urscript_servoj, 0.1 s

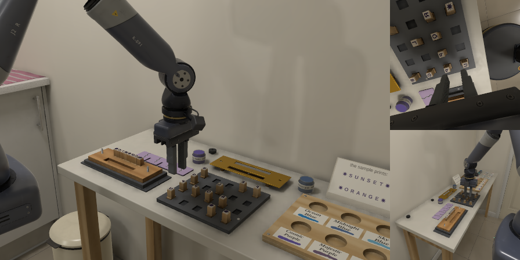R joints 26 43 93 0 44 56, 455 -188 84, 0 0 -100, -99 -14 0, 26. Torso joints 547. Camera -95 -801 493, 66 66 -36, 71 -70 1
servoj([0.4461, 0.7444, 1.6286, 0.0042, 0.7667, 0.9834])
rq_move(196)
set_torso([0.547])

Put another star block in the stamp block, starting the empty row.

servoj([0.5463, 0.7812, 1.5551, -0.0023, 0.8016, 0.8882])
